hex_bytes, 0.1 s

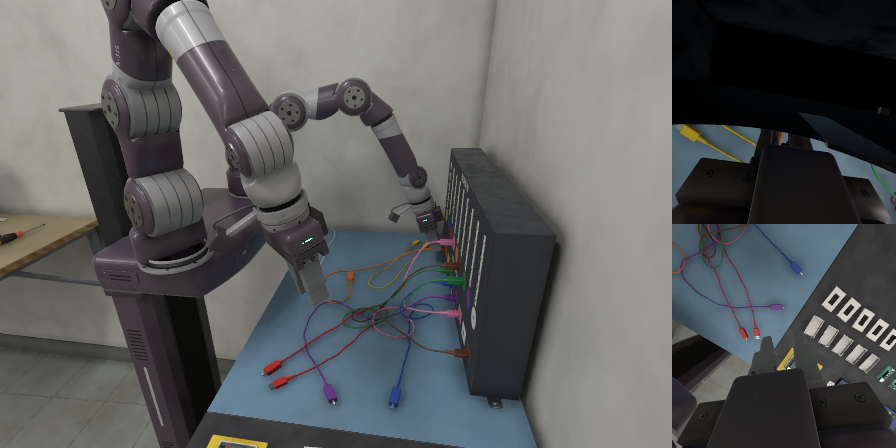R -44 299 459, 21 97 13, 55 0 -84, 26. L 282 499 977, 35 94 -6, -17 0 -99, 15. Base. Camera 562, -1 40 92, 100 3 0

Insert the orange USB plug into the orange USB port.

7FC7F97FC800800800BA283580681080A8147FCFFF800800800
